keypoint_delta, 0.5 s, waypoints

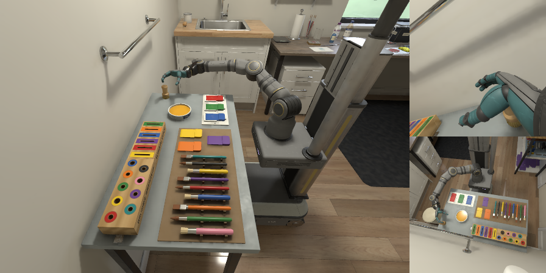R -180 454 956, -31 27 -91, -95 -11 29, 67, tips 13 -1 105, 20 78 106, 5 79 105. Base. Camera 577, 1 66 75, 100 -1 0

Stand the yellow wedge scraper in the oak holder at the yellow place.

R513469403564594566570552479t500500500i500500500m500500500 B500500500
